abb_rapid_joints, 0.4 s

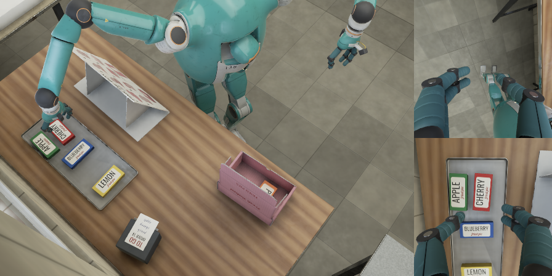R joints 61 138 -109 90 -61 56 20, 12 -744 145, -23 -10 -97, -40 92 0, 65, tips 0 -42 146, 12 41 147, -12 41 146. L joints 86 100 -59 124 -68 81 -44, 371 298 247, 7 -17 -98, -1 -99 17, 46, tips 0 32 146, 12 -31 146, -12 -31 146. Torso joints 466. Base. Camera 952 -596 1479, -40 21 -89, 49 87 -1
T_ROB_R: MoveAbsJ [60.9,138.0,-108.5,90.0,-60.7,56.2,20.0], vmax, fine, tool0;
T_ROB_R: g_MoveTo 65.3;
T_ROB_R: Set_thumb [0.0,-41.6,145.7];
T_ROB_R: Set_index [11.5,40.7,146.6];
T_ROB_R: Set_middle [-11.5,41.0,146.3];
T_ROB_L: MoveAbsJ [85.6,99.8,-58.9,124.4,-67.9,81.2,-43.5], vmax, fine, tool0;
T_ROB_L: g_MoveTo 46.0;
T_ROB_L: Set_thumb [0.0,32.2,145.5];
T_ROB_L: Set_index [11.5,-31.0,146.3];
T_ROB_L: Set_middle [-11.5,-30.8,146.4];
Set_torso [466.4];
Set_base [0.0,0.0,0.0];

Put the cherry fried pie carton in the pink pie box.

T_ROB_R: MoveAbsJ [62.5,136.7,-115.7,82.6,-54.4,56.1,17.1], vmax, fine, tool0;
T_ROB_R: g_MoveTo 65.4;
T_ROB_R: Set_thumb [0.0,-41.8,145.7];
T_ROB_R: Set_index [11.5,40.9,146.6];
T_ROB_R: Set_middle [-11.5,40.9,146.3];
T_ROB_L: g_MoveTo 46.4;
T_ROB_L: Set_thumb [0.0,32.5,145.7];
T_ROB_L: Set_index [11.5,-31.4,146.4];
T_ROB_L: Set_middle [-11.5,-31.2,146.4];
Set_base [0.1,0.2,0.0];
